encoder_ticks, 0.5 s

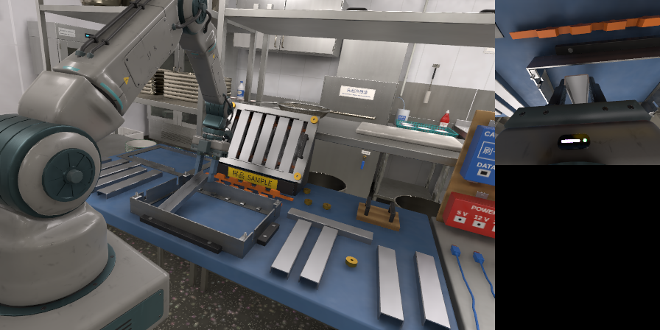R joints -14 45 6 91 -2 60 10, 542 164 887, -26 -4 -97, 16 -99 0, 40. Torso joints 529. Base. Camera -63 -400 1221, 79 53 -32, 58 -81 11
1888,2555,2111,3080,2028,2730,2164,40,529,0,0,2048

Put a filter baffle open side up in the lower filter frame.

1863,2520,2088,3243,2001,2429,2195,38,529,0,0,2048
